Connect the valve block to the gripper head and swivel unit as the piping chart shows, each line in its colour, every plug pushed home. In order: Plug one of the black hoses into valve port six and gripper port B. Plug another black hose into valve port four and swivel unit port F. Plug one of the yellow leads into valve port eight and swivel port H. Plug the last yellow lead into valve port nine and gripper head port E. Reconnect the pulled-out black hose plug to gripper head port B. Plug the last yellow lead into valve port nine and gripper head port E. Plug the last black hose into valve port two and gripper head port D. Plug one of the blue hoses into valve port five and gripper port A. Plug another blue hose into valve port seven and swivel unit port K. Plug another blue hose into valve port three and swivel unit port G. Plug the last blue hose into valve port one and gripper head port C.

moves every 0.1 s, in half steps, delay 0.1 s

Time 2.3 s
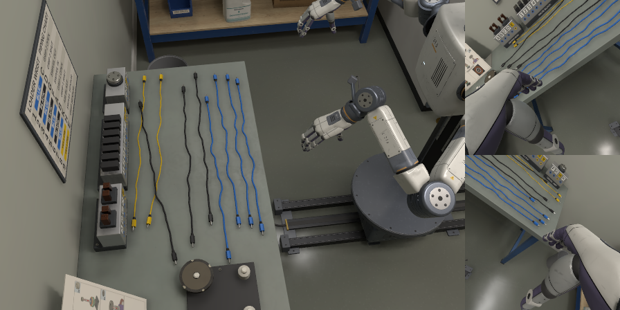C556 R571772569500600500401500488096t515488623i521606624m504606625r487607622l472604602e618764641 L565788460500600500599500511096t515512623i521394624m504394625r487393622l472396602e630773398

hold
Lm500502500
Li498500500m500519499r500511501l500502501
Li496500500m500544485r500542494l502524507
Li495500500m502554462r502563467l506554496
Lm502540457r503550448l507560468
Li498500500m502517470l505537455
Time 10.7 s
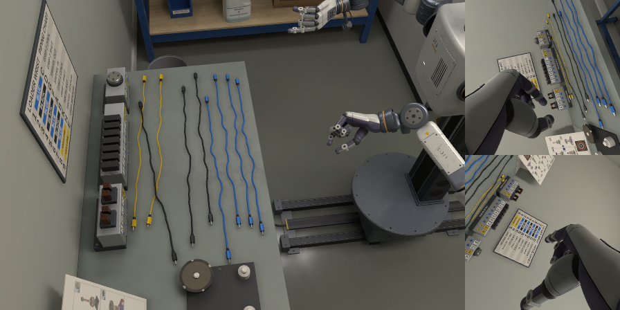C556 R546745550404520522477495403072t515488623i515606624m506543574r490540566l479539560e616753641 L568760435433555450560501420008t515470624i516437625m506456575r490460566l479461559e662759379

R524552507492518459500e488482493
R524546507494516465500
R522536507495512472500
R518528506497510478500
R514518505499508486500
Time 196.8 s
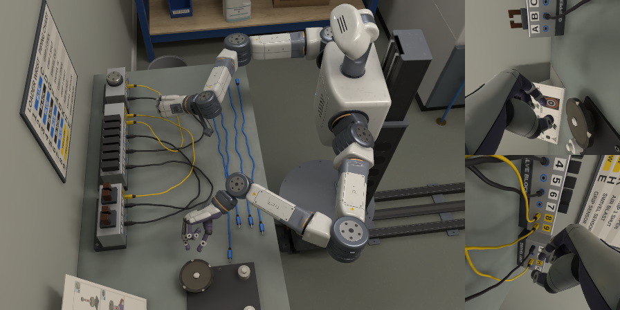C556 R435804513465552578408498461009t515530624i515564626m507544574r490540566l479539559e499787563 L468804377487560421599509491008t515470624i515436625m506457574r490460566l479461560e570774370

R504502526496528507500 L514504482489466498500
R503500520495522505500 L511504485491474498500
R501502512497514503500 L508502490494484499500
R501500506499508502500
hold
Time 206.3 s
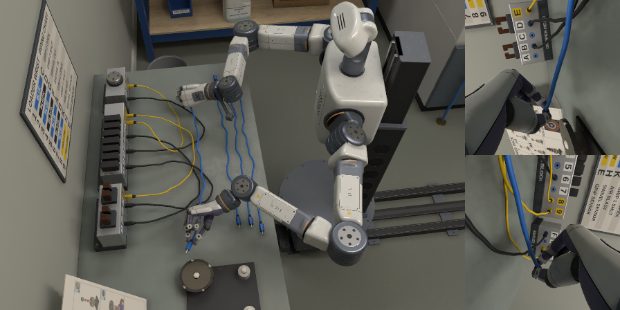C556 R448812529450554568417493445000t514534626i517552626m507544567r490541559l479541554e508794590 L465812387467554423593507465000t513463624i516443626m506456567r490458560l478459554e571782370

R500486473503466493500t502513496 L497486488498534492500
R491486469504464493500t501513497 L488486493498536492500t500493498i502508497m500500499r500500499
R475484463504462493500 L471486492498538492500t500492498i502510497m500500498r500500498l500500499
R459484458504460493500 L457486494498540490500t500490497i502510496m500500497r500499498l500499498
R452486452504460493500t502515496i501490497 L446488498498538490500t500489497i501511496r500499498
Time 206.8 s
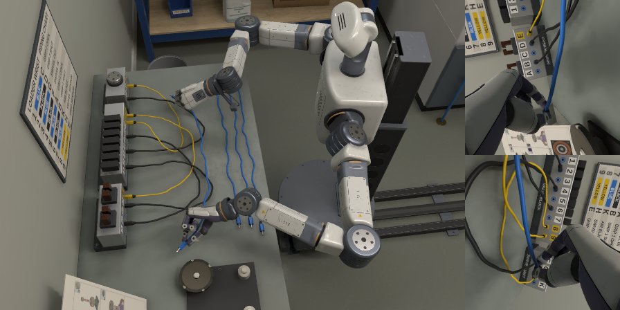C556 R445808520435556552438500421000t514534626i517552626m507544567r490541559l479541554e509792594 L461808385448556435578500438000t513463624i517444626m507456566r490458558l478459553e579785369

R448488446504460493500t502516495i501489496m500501498r500501499l500500499 L441488502498538492500t501488496i501512495m500499498r500499498l500499498
R449492442503462493500t502517495i501488496r500501498l500501498e490478474 L442490506496540493500t504490497i501510496
R451496440503462493500t502518495i502485495m500501497 L445494509496540493500t504488496i502512496
R454498437504460493500t503518494i503483494r500501498 L448496514496540493500m500500499
R457498432505460495500 L451500518496538493500t503490497i502511497
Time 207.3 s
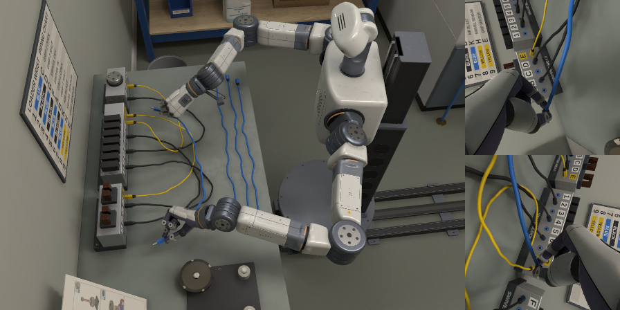C556 R432806505425559530468507405000t514536626i516554626m507545564r490542557l478541552e507787589 L446806387434559454552493415000t514463624i516444626m507455563r490457556l478458551e569780370

R461498429505460495500l500500499 L453500519497538495500t502493498i501508497
R466500428505460495500 L456500523497540495500t502494499i501507498m500500501r500500501l501501501e443476518
R471502429505462495500 L458502524497538495500m500500503r500501502l501501502
R474506434503466497500 L463504525495534495500m500501503
R473514449503474497500 L466514520495526497500r500501502
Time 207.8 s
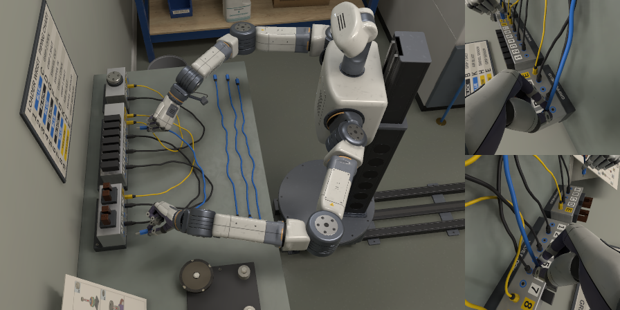C556 R423806487421562507502513401000t514535626i516553626m507545563r490543556l478541551e504784575 L434806393425562476521488403000t515463625i516443626m507455565r490458558l478459552e555775374

R474522467504482499500 L470520511496516499500
R480522484 L478524503498508499500
R488518493502496500500t502515496i502488496m500500499e500496482 L486518501
R494510499t502512497i502491497m500500501r500500501l500500501 L494510501
Rm500499502r500499502l501500502 L498504500498500500500
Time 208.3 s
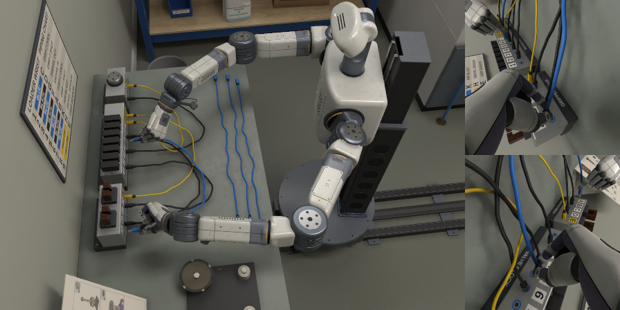C556 R417811480422563499513515402000t514535626i516553626m507545563r490543556l478541551e504785564 L427811396424562483510485402000t515463625i516443626m507456566r490459559l479459553e545775378

Ri501491497m500499503l501499502 L500500500
Rr500499502
hold
hold
L502500500
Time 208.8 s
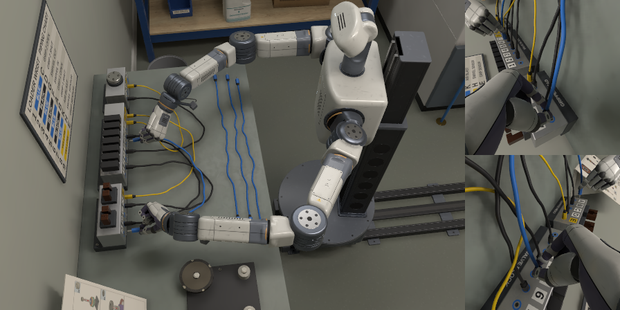C556 R417811480422562499513515402000t514534626i516553626m507544566r490542559l479540553e504785563 L427811396424562482510484402000t515463625i516443626m507456566r490459559l479459553e545775378

hold
hold
hold
R499508496501504504500 L498506500
R496516493499506506500e500500498 L494514501500502498500
R495524489498506509500e500496500 L490520502501504498500
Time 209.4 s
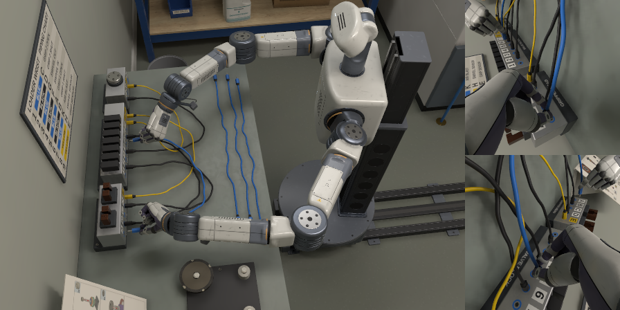C556 R417812480421562500512516402000t514534626i516553626m507544566r490542559l479540553e504785563 L427811396424562482510484402000t515463625i516443626m507456566r490459559l479459553e545775378

R492524492498506509500e500494498 L488522503501504498500
R492518494499504506500e501502494 L488514503
R491508496e502506491 L490506500
R492502502e501502496 L493500496
R493500504 L494500493
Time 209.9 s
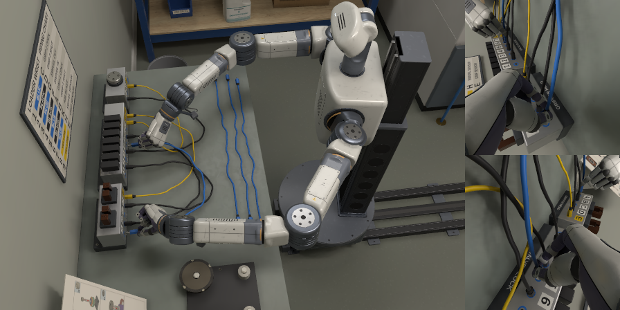C556 R415816478418557503507515401000t514534626i516553626m507544566r490542559l479540553e504785562 L425815396424563484508485401000t515463625i516443626m507456566r490459559l479459553e541776380

R493500504 L495500495
R493500504500500502500 L495500495499502502500
R495502503500498508500 L496502499494502508500
R498502500499496513500 L499502502489502515500
R498504500498494519500 L501506504485504522500
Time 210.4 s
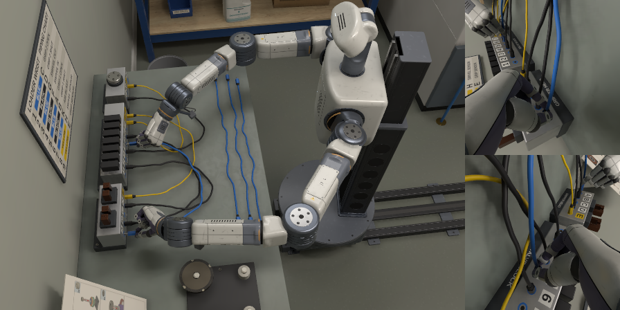C556 R414816479417555503507516402000t514534626i516552626m507544566r490542559l479540553e504785562 L423815395423561484507483402000t515463625i516443626m507456566r490459559l479459553e541776380

R498504500497492523500t502514496i502491497l500500501 L500506502482504527500
R500506500498492525500t502516496i502489497r500500499l500501500 L500508502478504530500
R499506502498492525500t502517495i502488496m500500499r500501498l500501499 L500506502480504529500
R498506500497492521500t502518494i502487495m500501498l500501498 L500506502483506525500
R498506500498494517500t501516495i501488495 L498504500486504520500
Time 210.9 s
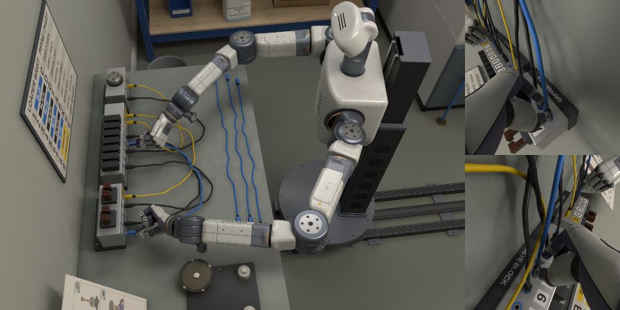C556 R413816479408538496510516402000t514534626i517553626m507544566r490542558l478541553e504789568 L423816396410539478510469405000t515463625i516443626m507456566r490459559l479459553e547780377

Rt501517495i501486495m500501498r499501499 Lt499494498m500500501l500501501
Rt502518494i502484494 L498502499497500505500t500493498i501508498
R498500500500500502500l500500499 Lt500491497i501509497
Rr500500499 Lt501490497i502510497m500500499r500499499l500499499
L498500500t501489496i502511496m500499498r500499498
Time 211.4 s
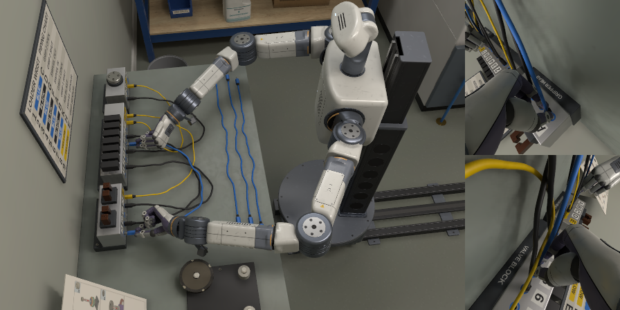C556 R414817479405531494512516402000t514536626i517554626m507545563r490543557l478542551e504793570 L423816396407528478511464407000t515463625i516444626m507456567r490459559l478460554e549781376

Rt501514496i501487495 Lt501488496i502512496l500499498
Rt501516495i501485494 Lt501486496i502514495m500499498r499499498
R496500501t502517495i502484494 Lt501490497i502510497m500500498
R495498503i503483494 L496500499t500491497i501509497m500500499
R493498504 L494500499t500490497i501511497
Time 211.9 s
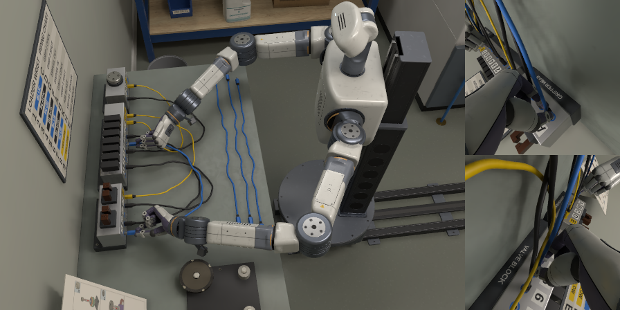C556 R413817479405530494511516402000t514536625i516555626m507545563r490543556l478542551e504793570 L423816396407529478511464407000t515463625i516444626m507455564r490457557l478459552e549781376

R488500503 L490500500t500491497i501510497m500500501
R484502502 L485502499t501490497i502511496
R482504500 L483504498t501488497i502512496m500500499
R482506500 L481504496t501486496i502513495
R480504503 L483504498t501485495i502514495
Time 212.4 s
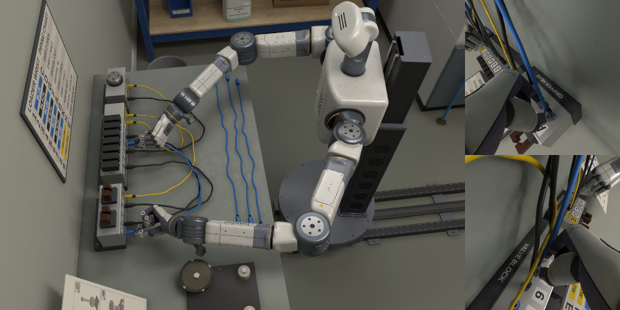C556 R412816479405530494512516402000t514536626i517555627m507545563r490543556l478542551e504792569 L422816396407529478511464407000t515464625i516444626m507455564r489457557l478459552e548781377

R476504504 L479504499r500500499
R474506504 L475506498
R472506503 L474506496
R474508502 L472504496500500500500
Re501496494 L474504496e483494508
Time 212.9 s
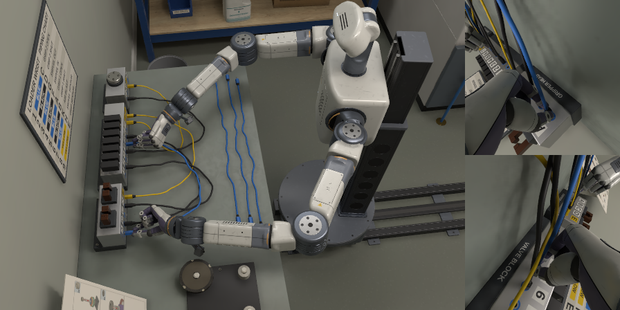C556 R411816479405530493512516402000t515536626i517555627m507545563r490543556l478542551e504790567 L421816396407529478511464407000t516463625i516444626m507455563r490457556l478459551e546782377

R481506505 L479506497
R484506504 L487504497
R488504503 L491504498
R492504502 L495504497
R497502503 L497502497
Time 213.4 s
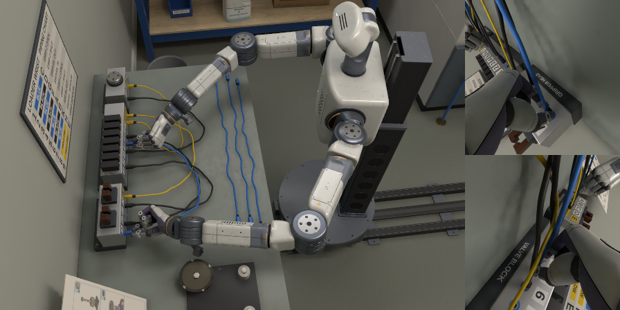C556 R411816479405530493512516402000t515536626i517555627m507545563r490543556l478542551e504791568 L420816396407529478511464407000t516463625i516445626m507455563r490457556l478459551e546781377

L498502499
L498502499
hold
R494502501
hold
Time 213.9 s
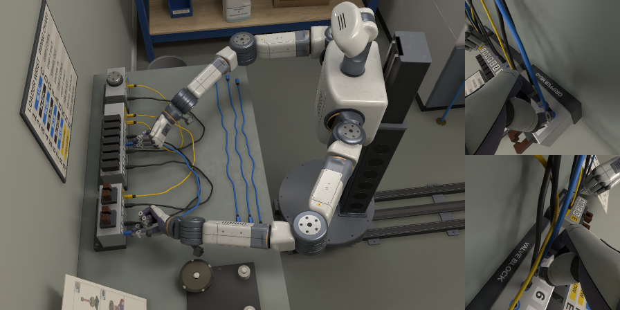C556 R411816479405530494512516402000t514536626i517555627m507545563r490543556l478542551e504791568 L420816396407529478511464407000t516463625i516444626m507455563r490457556l478459551e547781377

R498502500t501511496i501489496m500499502r500499502l501499501 L500502498t500491497i502509497m500500502r500501502l501500501
Rt501501498i499500498m500498507r500499504l501498505 L502502500t499500499i500499499m500501504r500501504l501502503
R500496502t501495499i499508499m499499507r500497507l501498507 L502496500t499506499i499493499m500503508r501503507l501502507
R502488501t501494499i499509499r500498507l500499506 L502490500t499507500i499492499m499501508r500502507
R506474501t501494499i499508499m500500502r500499505e497480505 L506478501i499493499
R512464499t500497500i499506500m500500502l500500502 L513466503i499494500m500499503r500500502l500500502
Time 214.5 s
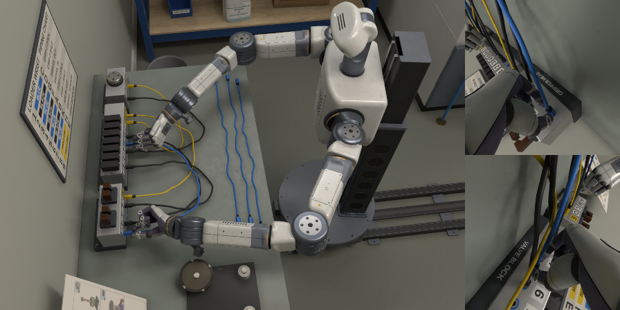C556 R411815479405530494511516402007t515531624i516562625m506544570r490540564l478539558e504791569 L421814395407529478511464407006t515469624i516439625m506457572r490460564l479461558e547780377

R525456502i500502500m500500502r500500502 L524454505m500500502r500500502
R536452504i500499500m500500502r500500501 L534450504i500500501
R534456506i500498500m500500502 L536456504
R526468504 L527468502t500499500i500502500
R513484501 L513486501
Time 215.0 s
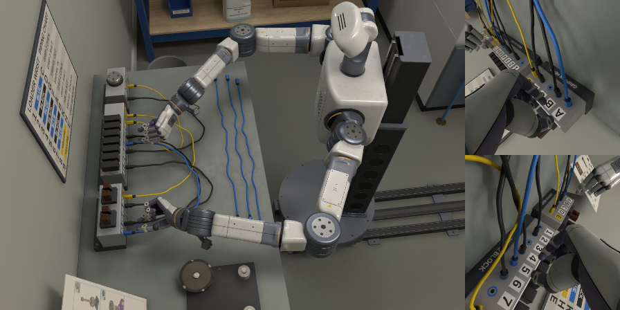C556 R418804480405530494511516402010t515529624i515564625m506544573r490540566l478539559e504786574 L428803396407529478511464407010t515471625i515435626m506457574r490460566l479461559e554778374

L502496501
hold
hold
R503498505499504496500 L502498501504496499500
R505498513499508494500 L507498504507490496500
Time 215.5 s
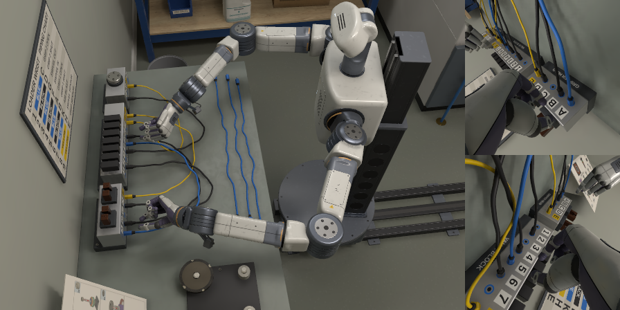C556 R419803480405530494511516402009t515529624i515564625m506544574r490540566l478539559e504785575 L429802396407529478511464407008t515470625i515436625m506457574r490460566l479461559e555778374

R508496525497516488500 L512496507513482493500
R510496535494522485500 L516494508519478491500
R512492540494526483500 L519494510522474489500
R513494544494526483500 L521494509524472488500
R513494544491528481500 L521494511524470490500
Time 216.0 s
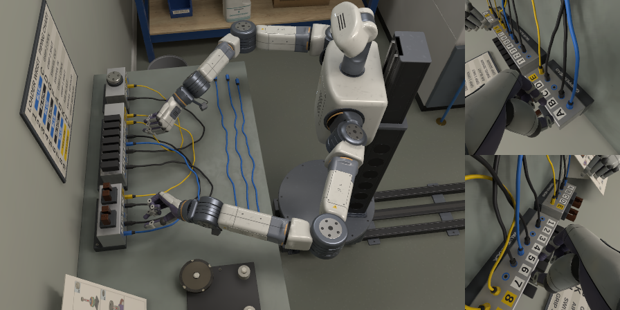C556 R422802488409542508496511401009t515529624i515564625m506544574r490540566l478539559e504785579 L433802398414540467526476406008t515470625i515436625m506457574r490460566l479461559e557777373

R513494546491528481500 L523494511525470492500
R515494548491528481500 L524494513525470492500
R514494550490530484500 L523494511525470494500
R514494550489530486500 L524494513526468496500
R514494552489530486500e506490523 L524494513526468496500
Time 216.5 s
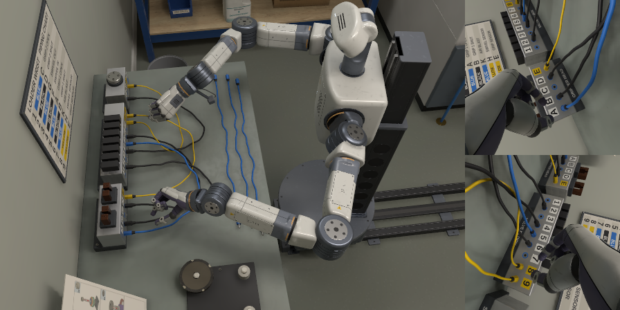C556 R426801501421556525472505404009t515529624i515564625m506544574r490540566l478539559e505784584 L439801400428553456549494413008t515470625i515436625m506457574r490460566l479461559e560777372

R515496556489532488500 L526496512524468498500
R518496557489534490500 L528498512521468501500
R518500559490534492500 L528502512519466504500
R517500564491536496500 L528502514517464504500
R518504566491536498500 L528506514513464503500
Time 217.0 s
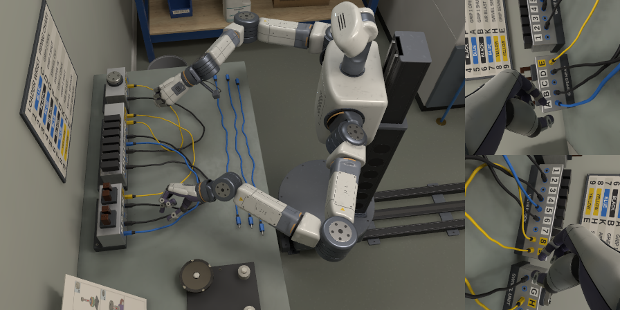C556 R431800517436566540446499416009t515529624i515564625m506544574r490540566l478539559e507784590 L447800403442562448572510431008t515470625i515436625m506457574r490460566l479461559e563778372

R518506568494536499500 L528506516509462504500e487492505
R520506565496536501500 L526504516505462505500e477486507
R520506565499538504500 L526504514501460506500
R519506561501538506500 L526506514499460502500
R519508561503536505500e505496513 L524508515496462501500
